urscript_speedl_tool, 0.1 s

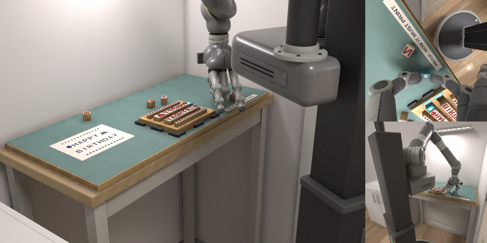R 104 492 1317, 2 100 -8, 21 -8 -98, 16, tips 0 -22 158, 30 124 157, 0 18 160, -30 124 157. Base. Camera 1387, -1 39 92, 100 1 0

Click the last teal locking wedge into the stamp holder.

speedl(in_tool([0.000, 0.000, 0.000, 0.00, 0.00, 0.00]), a=5)
rq_move(254)
set_thumb([0.000, 0.000, 0.000])
set_index([0.000, -0.021, 0.021])
set_middle([0.000, 0.000, 0.000])
set_ring([0.000, 0.000, 0.000])
set_base([0.000, 0.000, 0.00])
